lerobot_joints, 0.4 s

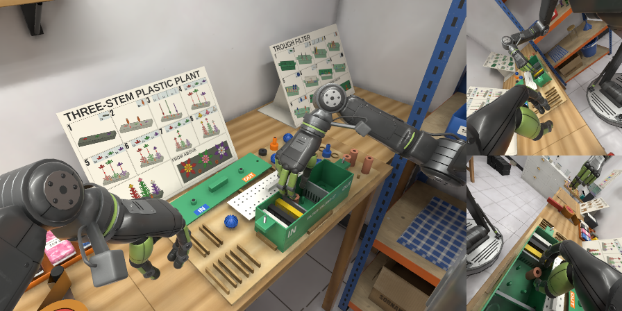R joints 36 41 -27 100 84 -93 -53, 431 -199 91, -2 -1 -100, 0 100 -1, 32, tips 15 23 125, 24 71 125, 6 71 126, -10 41 64, -22 39 59. L joints 87 64 -82 113 116 -68 -44, 389 184 201, -1 0 -100, -1 100 0, 20, tips 15 -30 124, 24 -64 126, 6 -65 126, -10 -40 66, -21 -39 60. Torso joints 458. Base. Camera 110 300 614, 59 -54 -60, -67 -74 0
{"right_j1.pos": 35.6, "right_j2.pos": 40.9, "right_j3.pos": -26.6, "right_j4.pos": 99.9, "right_j5.pos": 84.4, "right_j6.pos": -93.1, "right_j7.pos": -53.4, "right_grip.pos": 34, "right_thumb_x.pos": 15.3, "right_thumb_y.pos": 23.2, "right_thumb_z.pos": 124.8, "right_index_x.pos": 24.1, "right_index_y.pos": 70.7, "right_index_z.pos": 125.2, "right_middle_x.pos": 6.5, "right_middle_y.pos": 70.7, "right_middle_z.pos": 125.6, "right_ring_x.pos": -9.6, "right_ring_y.pos": 40.7, "right_ring_z.pos": 64.2, "right_little_x.pos": -21.7, "right_little_y.pos": 38.7, "right_little_z.pos": 59.3, "left_j1.pos": 86.5, "left_j2.pos": 64.2, "left_j3.pos": -81.7, "left_j4.pos": 113.5, "left_j5.pos": 115.9, "left_j6.pos": -67.6, "left_j7.pos": -44.2, "left_grip.pos": 20, "left_thumb_x.pos": 14.6, "left_thumb_y.pos": -29.6, "left_thumb_z.pos": 124.3, "left_index_x.pos": 23.6, "left_index_y.pos": -63.9, "left_index_z.pos": 125.5, "left_middle_x.pos": 6.2, "left_middle_y.pos": -64.6, "left_middle_z.pos": 125.8, "left_ring_x.pos": -9.7, "left_ring_y.pos": -40.3, "left_ring_z.pos": 66.0, "left_little_x.pos": -21.0, "left_little_y.pos": -38.6, "left_little_z.pos": 59.5, "t1.pos": 458.1, "forward.pos": 0.0, "left.pos": 0.0, "turn_left.pos": 0.0}

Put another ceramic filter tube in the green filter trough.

{"right_j1.pos": 27.6, "right_j2.pos": 52.9, "right_j3.pos": -14.1, "right_j4.pos": 106.3, "right_j5.pos": 84.4, "right_j6.pos": -86.2, "right_j7.pos": -35.6, "right_grip.pos": 34, "right_thumb_x.pos": 15.5, "right_thumb_y.pos": 23.3, "right_thumb_z.pos": 124.8, "right_index_x.pos": 24.2, "right_index_y.pos": 71.4, "right_index_z.pos": 125.3, "right_middle_x.pos": 6.7, "right_middle_y.pos": 70.7, "right_middle_z.pos": 125.6, "right_ring_x.pos": -9.6, "right_ring_y.pos": 40.7, "right_ring_z.pos": 66.2, "right_little_x.pos": -21.5, "right_little_y.pos": 38.8, "right_little_z.pos": 59.4, "left_j1.pos": 86.5, "left_j2.pos": 64.2, "left_j3.pos": -81.7, "left_j4.pos": 113.6, "left_j5.pos": 115.9, "left_j6.pos": -67.6, "left_j7.pos": -44.2, "left_grip.pos": 20, "left_thumb_x.pos": 14.7, "left_thumb_y.pos": -29.5, "left_thumb_z.pos": 124.3, "left_index_x.pos": 23.6, "left_index_y.pos": -63.1, "left_index_z.pos": 125.6, "left_middle_x.pos": 6.1, "left_middle_y.pos": -64.7, "left_middle_z.pos": 125.7, "left_ring_x.pos": -9.8, "left_ring_y.pos": -40.4, "left_ring_z.pos": 65.9, "left_little_x.pos": -20.7, "left_little_y.pos": -38.6, "left_little_z.pos": 59.5, "t1.pos": 458.2, "forward.pos": -0.2, "left.pos": -0.2, "turn_left.pos": 0.0}
